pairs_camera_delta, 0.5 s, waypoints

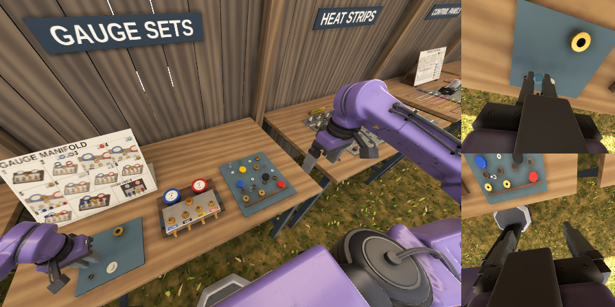R 281 30 487, 0 70 72, 92 -29 28, 94. L -449 341 492, 0 69 72, 87 -35 34, 19. Base. Camera 644, 0 -70 -72

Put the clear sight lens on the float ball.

R: position x=+1 y=+0 z=+1 | L: position x=+90 y=-88 z=+3 rotation rx=-0.3 ry=+0.0 rz=+0.1 grip=-4 | base forward=+0 left=+0 turn_left=+0.0
